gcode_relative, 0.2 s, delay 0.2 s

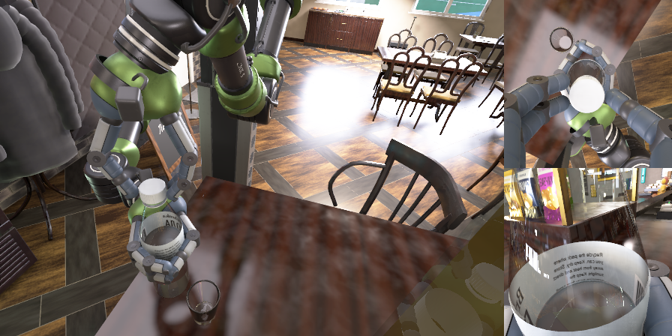R 751 223 1214, 79 62 -1, 62 -79 0, 0, tips 0 -6 141, 12 2 142, -12 2 143. L 711 191 1321, 21 11 -97, 45 -90 0, 33, tips 0 25 145, 12 -26 147, -12 -25 146. Camera 921 364 1546, -78 -17 -60, -27 96 8

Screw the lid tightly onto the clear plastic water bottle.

T2 G91 G1 X1.1 Y0.0 Z-0.1 A0.1 B0.0 C15.1 S35.9
T2 M100 (middle) 0.0 -1.0 0.1
